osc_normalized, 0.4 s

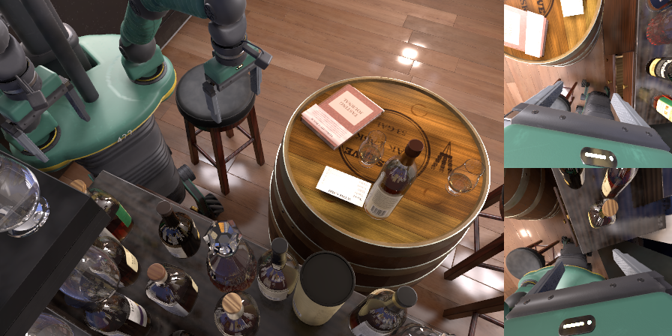R 373 -136 546, 0 -1 -100, 27 -96 0, 110. L 530 207 503, 0 0 -100, 0 -100 0, 110. Base. Camera 993 -129 1172, -40 31 -86, 67 74 -4

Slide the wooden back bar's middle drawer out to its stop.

[-0.063, 0.089, -0.001, -0.003, -0.002, 0.048, -1.00, 0.000, 0.000, 0.000, 0.000, 0.000, 0.000, -1.00, 0.109, -0.012, -0.063]
